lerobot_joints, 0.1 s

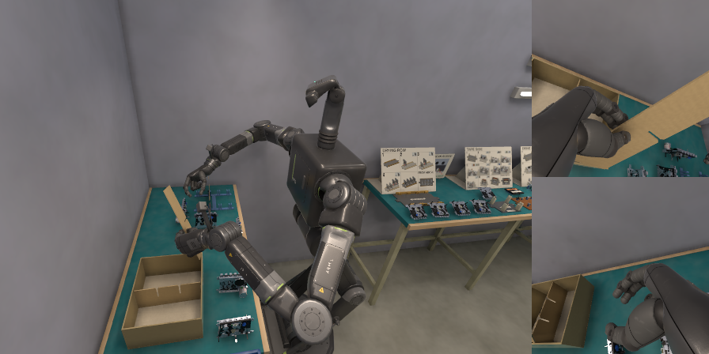R joints 49 75 -64 116 75 -28 77, 454 -217 1024, 7 82 -57, 95 -22 -21, 36, tips 14 21 124, 24 72 125, 7 72 126, -10 41 66, -21 39 60. L joints 38 45 -42 119 51 -55 104, 474 71 1057, 8 -90 -43, -90 -25 35, 0, tips 16 -42 124, 24 -53 125, 7 -54 125, -10 -43 56, -22 -42 51. Torso joints 373. Base. Camera 402 788 1686, -22 -84 -50, -98 21 8
{"right_j1.pos": 48.9, "right_j2.pos": 75.0, "right_j3.pos": -63.6, "right_j4.pos": 115.8, "right_j5.pos": 75.4, "right_j6.pos": -27.6, "right_j7.pos": 76.7, "right_grip.pos": 38, "right_thumb_x.pos": 14.5, "right_thumb_y.pos": 21.0, "right_thumb_z.pos": 123.9, "right_index_x.pos": 24.0, "right_index_y.pos": 72.3, "right_index_z.pos": 124.9, "right_middle_x.pos": 6.6, "right_middle_y.pos": 71.9, "right_middle_z.pos": 125.6, "right_ring_x.pos": -9.7, "right_ring_y.pos": 40.5, "right_ring_z.pos": 65.8, "right_little_x.pos": -21.4, "right_little_y.pos": 38.7, "right_little_z.pos": 59.8, "left_j1.pos": 37.9, "left_j2.pos": 45.0, "left_j3.pos": -42.0, "left_j4.pos": 118.6, "left_j5.pos": 50.6, "left_j6.pos": -54.6, "left_j7.pos": 103.5, "left_grip.pos": 0, "left_thumb_x.pos": 15.8, "left_thumb_y.pos": -42.4, "left_thumb_z.pos": 123.9, "left_index_x.pos": 24.5, "left_index_y.pos": -53.4, "left_index_z.pos": 125.1, "left_middle_x.pos": 6.8, "left_middle_y.pos": -54.4, "left_middle_z.pos": 124.9, "left_ring_x.pos": -10.5, "left_ring_y.pos": -42.7, "left_ring_z.pos": 55.8, "left_little_x.pos": -22.0, "left_little_y.pos": -41.7, "left_little_z.pos": 50.6, "t1.pos": 372.9, "forward.pos": 0.0, "left.pos": 0.0, "turn_left.pos": 0.0}

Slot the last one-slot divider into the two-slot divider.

{"right_j1.pos": 49.0, "right_j2.pos": 78.5, "right_j3.pos": -64.2, "right_j4.pos": 115.5, "right_j5.pos": 75.7, "right_j6.pos": -29.9, "right_j7.pos": 67.9, "right_grip.pos": 38, "right_thumb_x.pos": 14.6, "right_thumb_y.pos": 21.1, "right_thumb_z.pos": 123.9, "right_index_x.pos": 24.0, "right_index_y.pos": 72.4, "right_index_z.pos": 124.9, "right_middle_x.pos": 6.6, "right_middle_y.pos": 71.9, "right_middle_z.pos": 125.6, "right_ring_x.pos": -9.8, "right_ring_y.pos": 40.5, "right_ring_z.pos": 65.8, "right_little_x.pos": -21.2, "right_little_y.pos": 38.7, "right_little_z.pos": 59.8, "left_j1.pos": 43.0, "left_j2.pos": 46.6, "left_j3.pos": -44.0, "left_j4.pos": 119.1, "left_j5.pos": 50.5, "left_j6.pos": -61.8, "left_j7.pos": 99.8, "left_grip.pos": 0, "left_thumb_x.pos": 20.9, "left_thumb_y.pos": -82.5, "left_thumb_z.pos": 98.8, "left_index_x.pos": 18.2, "left_index_y.pos": -32.6, "left_index_z.pos": 114.1, "left_middle_x.pos": 4.3, "left_middle_y.pos": -34.3, "left_middle_z.pos": 112.0, "left_ring_x.pos": -9.8, "left_ring_y.pos": -42.1, "left_ring_z.pos": 55.6, "left_little_x.pos": -21.5, "left_little_y.pos": -41.7, "left_little_z.pos": 50.6, "t1.pos": 372.9, "forward.pos": -0.2, "left.pos": 0.1, "turn_left.pos": 0.0}
